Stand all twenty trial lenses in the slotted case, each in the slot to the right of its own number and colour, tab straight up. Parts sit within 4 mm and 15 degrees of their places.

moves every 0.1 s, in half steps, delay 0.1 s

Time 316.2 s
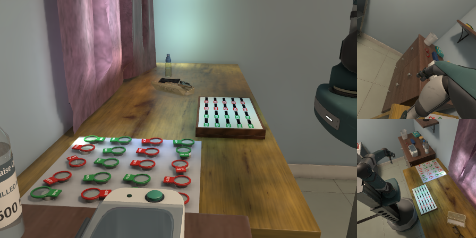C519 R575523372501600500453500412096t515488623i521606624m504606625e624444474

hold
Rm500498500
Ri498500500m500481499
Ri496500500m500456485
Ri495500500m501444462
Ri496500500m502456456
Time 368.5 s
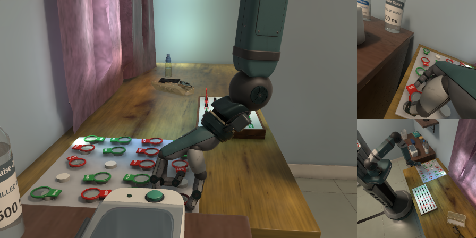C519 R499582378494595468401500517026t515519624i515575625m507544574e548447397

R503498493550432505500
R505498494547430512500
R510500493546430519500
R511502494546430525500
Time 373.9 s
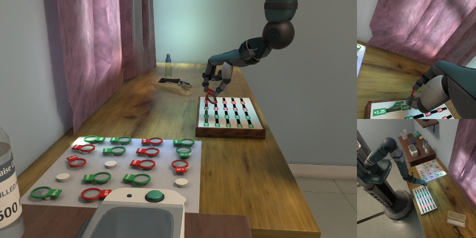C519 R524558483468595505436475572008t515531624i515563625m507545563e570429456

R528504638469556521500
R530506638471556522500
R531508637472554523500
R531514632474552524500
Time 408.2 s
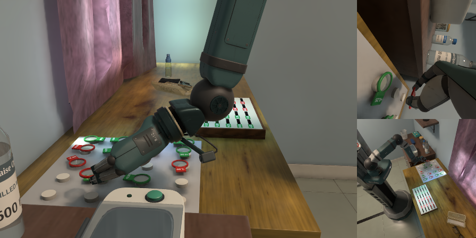C519 R467569382431562538449495414008t515531624i515563625m507544568e546453396

R547454611467538490500m500500497
R550468619465542491500
R552478624464546493500
R551484626463548494500m500501498
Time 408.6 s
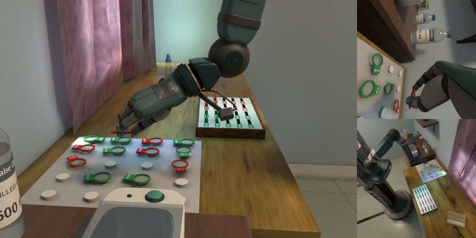C519 R478558404446575538427481434008t515531624i515563625m507544564e551437408

R553490627462550496500
R555496627462552496500
R555498627463552499500
R555498627464554502500
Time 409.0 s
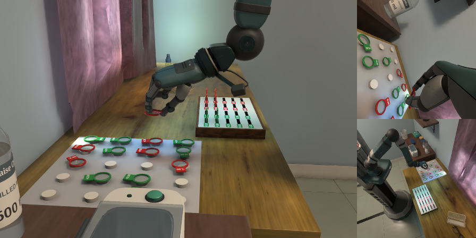C519 R490556429462587531409470473008t515531624i515563625m507545563e555431422

R557498628463556503500
R557500628464556506500
R558502629465556509500
R560502630465558511500
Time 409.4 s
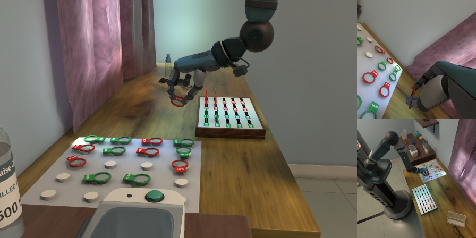C519 R502556455470593519408466520008t515531624i515563625m507545563e560429438

R560500630466558511500
R563500629467558514500
R564502627469558517500
R564502627470558517500
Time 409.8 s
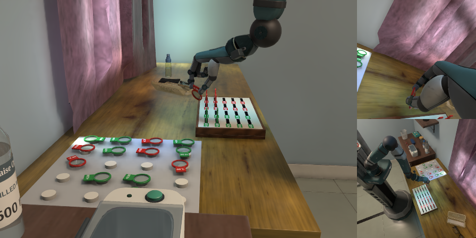C519 R515556481467594508430470564008t515531624i515563625m507545563e568429453

R564504627472556518500
R566504628473556521500
R566506626472556523500
R565510623474554524500
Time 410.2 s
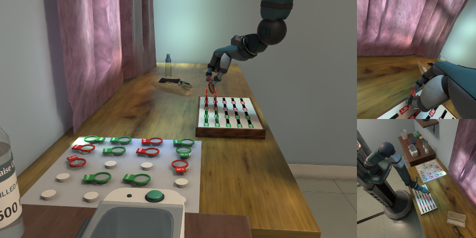C519 R528556507455589503467480592008t515531624i515563625m507545563e577430466

R564522621479552523500
R560534610481546522500
R539544570488528512500
R519546526496510505500
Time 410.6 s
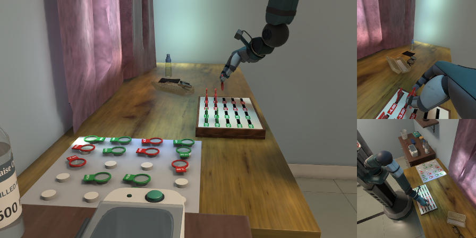C519 R540560531442581508506495600008t515531624i515563625m507545563e585436477

R508530506
hold
R504502502
hold
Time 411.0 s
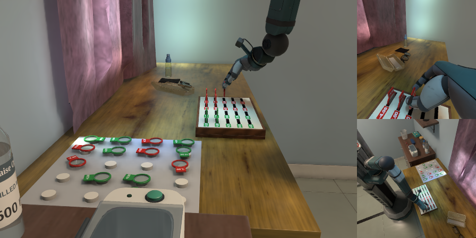C519 R541566535440580509511497599008t515531624i515563625m507545563e585442481

R500502500
R500506500
R500514500501498498500
R500520500
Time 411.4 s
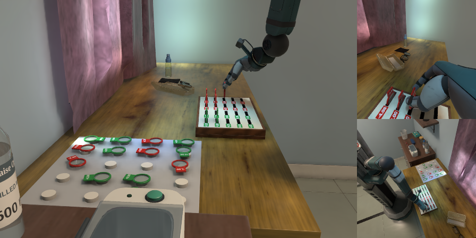C519 R542567535440580509511497599008t515531624i515563625m507545563e585443481

R500522500
R502520501
R502516501t500508498i501493498
R500508500t500503499i500497499
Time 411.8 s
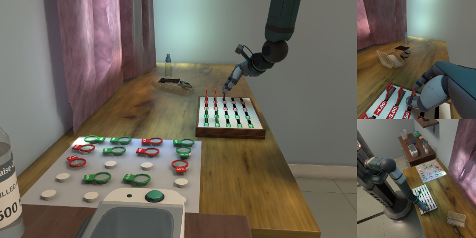C519 R542572535441580509510497599008t515531624i515563625m507545563e584447483

Rt500499500i500501500
Rt500497500i500503500
Rt500495500i500505500
hold
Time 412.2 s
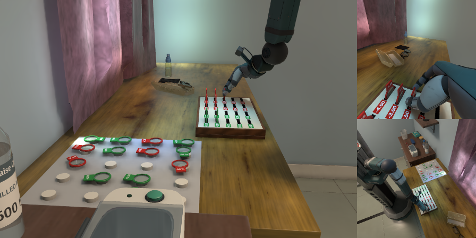C519 R542573535441580509510497599011t515530625i515565625m507545563e584448483

Rt500496500i500502500m500499503
Rm500499506
Rm500500507
Rm500500506
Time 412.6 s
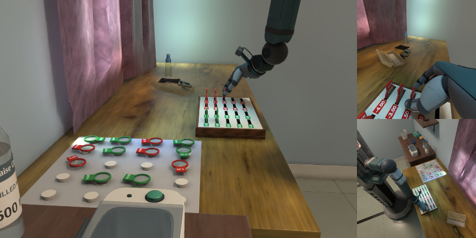C519 R542573535441580509510497599016t515525624i515569625m507544565e584448483

Rm500500505
Rm500499504
Rm500500502
Rm499500502
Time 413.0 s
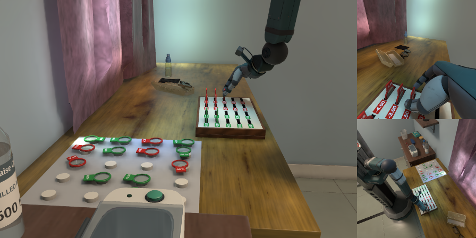C519 R542573535441580509510497599016t515525624i515569625m507543573e584448483

R500498500i500501500
R500490500
R500478500
R500464500
R490460487501498503500t500494500i500505500
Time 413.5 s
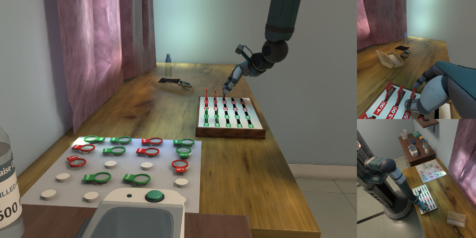C519 R542570535441580509510497599017t515525624i515570625m506543574e584446482

R472468459501492503500
R452482430498486504500
R436492408498482505500
R430498397499480506500
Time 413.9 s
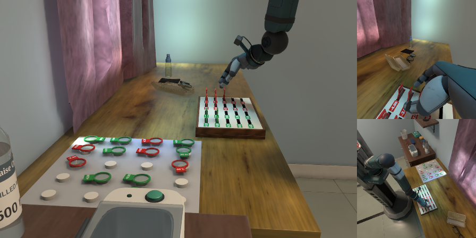C519 R536563526439579506505497600024t515520624i515574625m506543574e582439477

R427500393499478506500
R425502392498478505500
R424502391497478507500
R425500392497478507500
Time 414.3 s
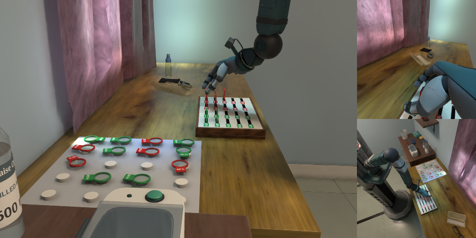C519 R521563503436577495489497599025t515519624i515575625m506543574e571439468

R427500393498476505500
R425500392498476505500
R424500391495476506500
R425502392495478506500
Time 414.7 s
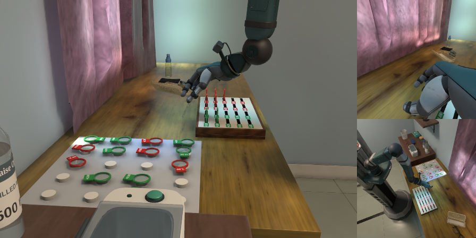C519 R504563480434573482472498596025t515519624i515575625m506543574e561440456

R427502393496478505500
R430512397496478505500
R435532405496480505500
R451550428497486503500
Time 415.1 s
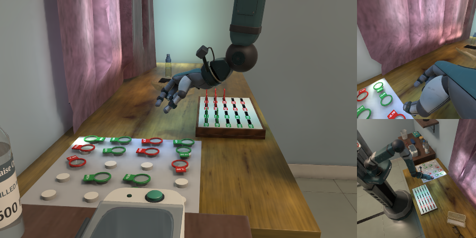C519 R489564457436570469456500590025t515519624i515575625m506543574e553443443

R477554463
R495542491499498502500
R502520501
hold
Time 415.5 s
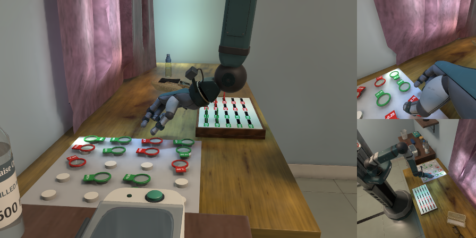C519 R482575448437569464451500587025t515519624i515575625m506543574e547454438

hold
hold
R500520500
R501538498
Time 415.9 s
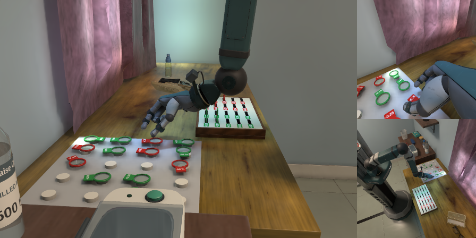C519 R482575448437569464451500587025t515519624i515575625m506543574e547455438

R500536500
R500526500501498498500
R498510495509490484500
R496496489519476467500
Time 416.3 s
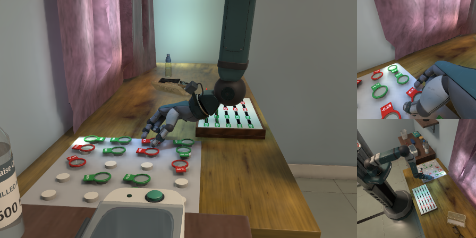C519 R482582447437569464450500587025t515519624i515575625m506543574e545461439

R495490491537456451500
R495492496550438446500
R497494497555426455500
R498496495555422465500
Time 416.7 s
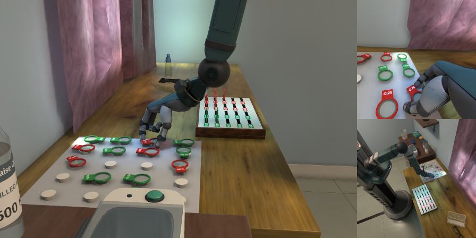C519 R482582446474592472426500567025t515519624i515575625m506543574e547452437

R500498491554420476500
R502500490557418486500
R504500491557420495500
R507500490558424502500
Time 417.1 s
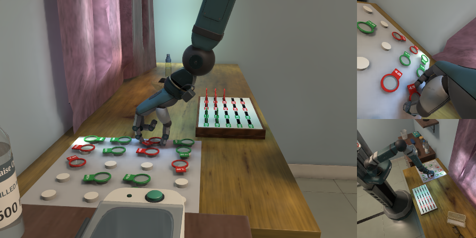C519 R484582446501600508401500512025t515519624i515575625m506543574e547449434

R510502491560430512500
R512506492559438520500
R514508493552452521500
R513506495538468517500t500505500i500496500
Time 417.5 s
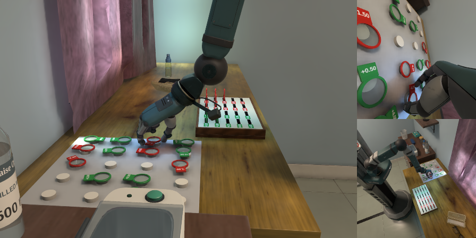C519 R485582446479586547408500460025t515519624i515575625m506543574e546451430

R516500494519484502500
R517494492503494484500i500496500
R514490498494500464500t500504499
R513492501492500455500t501500500i499500500
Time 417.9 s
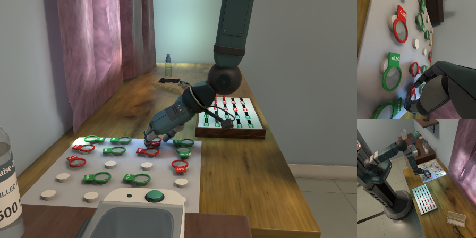C519 R488582444470577557416507446019t515523624i516572625m506543574e546451429

R503494499494500469500t500504499i500496499
R495498496497500488500t501507499i501493499m501500497
R495500496t500501500i500498500m501500500
Rt500503500i500496500m500500499
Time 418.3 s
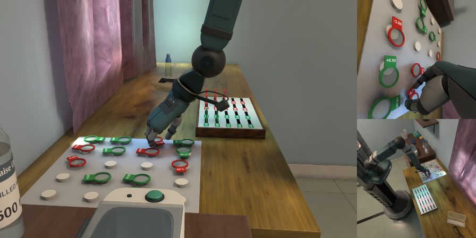C519 R489581444487583554419523446014t515527624i516568625m506543573e548446429

Rt499495501i499503501m500500502
hold
R500502500499502506500
R502510501504502535500t500498500
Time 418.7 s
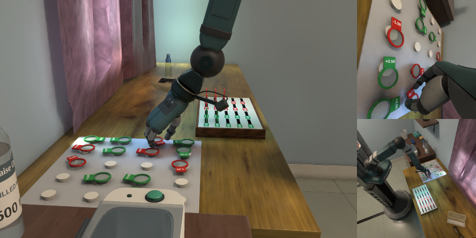C519 R489581444487584553419522446016t515525624i515569626m506543574e547446429

R508516501510502561500t500504500i500496500
R511510500508500550500t500506500i500494500
R506504501503500523500i500494500
Rt500505500i500494500
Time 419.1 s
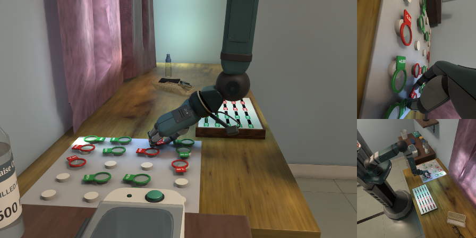C519 R489583444462573557415498447011t515528624i515566626m507543574e545455429

Rt500504500i500494500
R500500500t501503499i501495499
Rt501506498i501492497m500500497
Rt501507498
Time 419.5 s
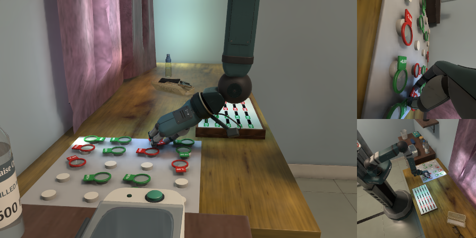C519 R489583444462572557415497447009t515529625i515563626m507543574e544456429

Rt501510497i501491497m500500497
R500490500m500500497
R502474501500500500500m500500497
R507440510493506501500t501510498m500500497
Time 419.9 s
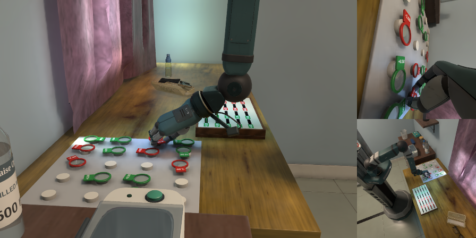C519 R489582444462572557415497447008t515530624i515562625m507543570e544455429

R515404526485516504500
R531408549471532507500t501511498i502490498m500500497
R543438570458548510500t501512497i502489497m500500497
R549466581452554514500i502488497m500500497
